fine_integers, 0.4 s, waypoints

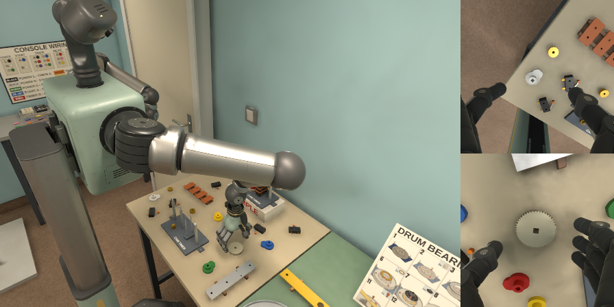R 379 -222 54, 0 0 -100, -98 21 0, 84, tips 0 -52 145, 23 50 147, 0 50 147, -23 50 147. L 332 298 188, 1 0 -100, 55 -84 1, 74, tips 0 47 145, 23 -98 133, 0 -45 146, -23 -101 131. Base. Camera -138 -809 939, 54 65 -53, 77 -64 0
37900,-22167,5434,19780,-24403,-18,8421,0,-5158,14513,2303,5033,14658,0,5033,14658,-2303,5033,14658,33179,29846,18837,30077,8924,69,7433,0,4705,14461,2303,-9784,13332,0,-4498,14632,-2303,-10069,13092,0,0,0

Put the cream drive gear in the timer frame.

37928,-22286,5291,19784,-24408,-34,8425,0,-5140,14500,2303,5003,14657,0,5003,14657,-2303,5003,14657,33219,29685,18860,30076,8928,73,7445,0,4676,14405,2303,-10242,12870,0,-4489,14639,-2303,-10416,12749,-3,-8,-3
